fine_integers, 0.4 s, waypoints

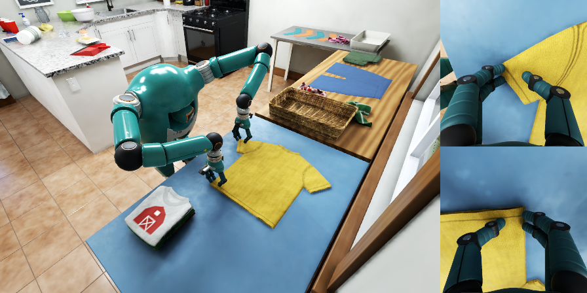R 476 -107 803, 0 -1 -100, -100 1 0, 27, tips 0 -23 146, 12 22 147, -12 22 147. L 381 201 805, 1 0 -100, 100 0 1, 28, tips 0 23 145, 12 -22 147, -12 -22 147. Base. Camera 935 -544 1574, -52 54 -66, 74 68 -3
47626,-10748,80319,22135,-22255,74,2749,0,-2273,14556,1151,2186,14699,-1152,2186,14699,38119,20109,80495,22197,22124,32,2767,0,2276,14543,1152,-2201,14699,-1152,-2201,14699,0,0,0

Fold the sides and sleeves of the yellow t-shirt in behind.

47628,-10760,80034,22140,-22251,80,2739,0,-2323,14563,1152,2227,14707,-1151,2227,14707,38075,20105,80169,22197,22126,36,2761,0,2337,14550,1152,-2243,14707,-1152,-2243,14707,3,1,0
